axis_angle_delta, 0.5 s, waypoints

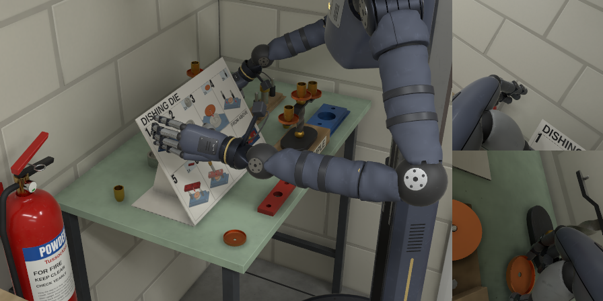R 342 -485 15, 7 -30 -95, 98 22 0, 34, tips 14 12 124, 15 78 125, 6 44 70, -10 40 62, -21 39 56. L 476 133 303, 36 -91 -18, -90 -29 -32, 96, tips 15 12 123, 21 -106 124, 4 -106 125, -13 -107 122, -28 -104 102. Base. Camera 447 1398 989, -4 -86 -51, -100 6 -2

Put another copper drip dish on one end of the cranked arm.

right position: 0.0 -0.1 2.1; gripper: 1.9; thumb: 0.2 1.5 -0.2; index: 0.2 -1.5 -0.2; middle: 0.0 0.0 -0.5; ring: 0.0 0.1 -0.5; little: 0.0 0.1 -0.4
left position: 0.0 0.0 0.0
base: 0.0 0.0 0.0
